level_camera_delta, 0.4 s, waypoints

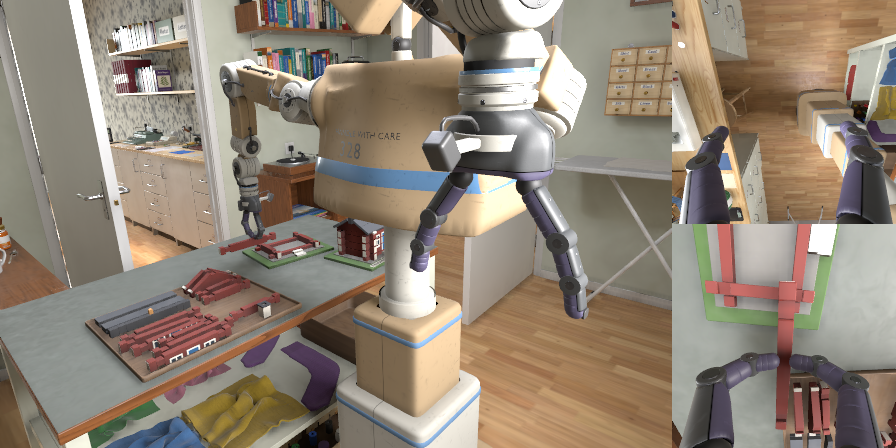R -289 480 1421, 0 100 0, 63 0 -78, 10, tips 0 -13 131, 0 13 131. L 127 176 382, 0 100 0, -71 0 71, 126, tips 0 75 146, 0 -74 147. Base. Camera 575, -2 30 95, 100 5 0

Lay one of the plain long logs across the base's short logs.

R556510625501503500490t500510494i500485491 L499500500500500500500 B500500500
